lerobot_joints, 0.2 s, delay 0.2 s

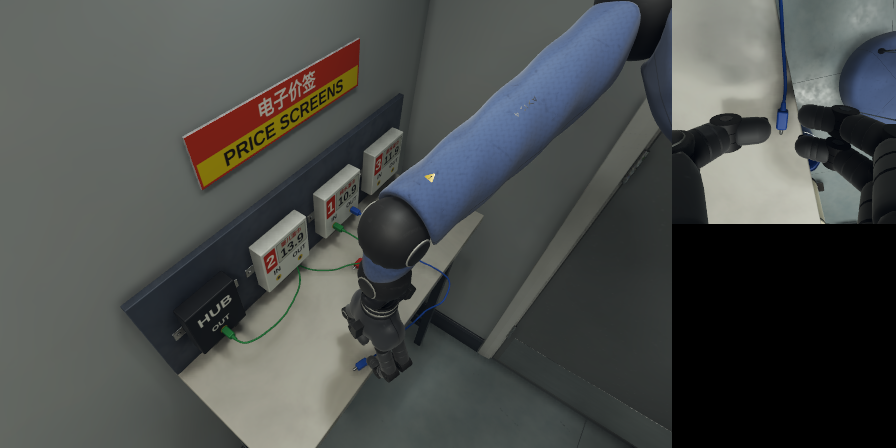R joints 113 40 -124 128 -64 1 5, 594 -198 878, 1 0 -100, -98 20 -1, 21, tips 0 -23 159, 15 21 160, -15 21 160. Torso joints 659. Camera 428 76 1597, 46 -48 -75, -73 -69 0
{"j1.pos": 113.1, "j2.pos": 39.5, "j3.pos": -124.5, "j4.pos": 128.2, "j5.pos": -64.5, "j6.pos": 1.4, "j7.pos": 5.1, "grip.pos": 14, "thumb_x.pos": 0.0, "thumb_y.pos": -22.9, "thumb_z.pos": 158.6, "index_x.pos": 15.2, "index_y.pos": 21.1, "index_z.pos": 160.1, "middle_x.pos": -15.2, "middle_y.pos": 21.2, "middle_z.pos": 159.9, "t1.pos": 659.5}

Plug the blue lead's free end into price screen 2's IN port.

{"j1.pos": 112.4, "j2.pos": 39.6, "j3.pos": -124.6, "j4.pos": 127.8, "j5.pos": -64.2, "j6.pos": 0.9, "j7.pos": 4.9, "grip.pos": 14, "thumb_x.pos": 0.0, "thumb_y.pos": -23.4, "thumb_z.pos": 158.9, "index_x.pos": 15.2, "index_y.pos": 20.8, "index_z.pos": 160.0, "middle_x.pos": -15.2, "middle_y.pos": 21.5, "middle_z.pos": 160.0, "t1.pos": 659.4}
